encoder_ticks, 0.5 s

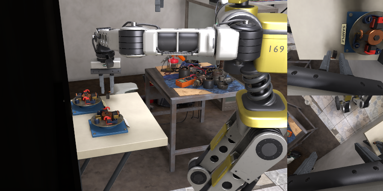R joints -6 130 27 107 -47 93 -150, 344 -313 306, 0 0 -100, 0 100 0, 110. L joints 90 7 -100 68 93 -81 -17, 506 1 38, 0 0 -100, 98 22 0, 24. Torso joints 380. Base. Camera 168 1118 511, 16 -90 -40, -99 -17 -1
1977,3524,2354,3268,1512,3104,344,110,3072,2127,914,2819,3111,1125,1855,24,380,0,0,2048

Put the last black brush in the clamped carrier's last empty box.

1977,3524,2354,3268,1512,3104,344,110,3061,2125,911,2815,3103,1134,1850,0,380,0,0,2048
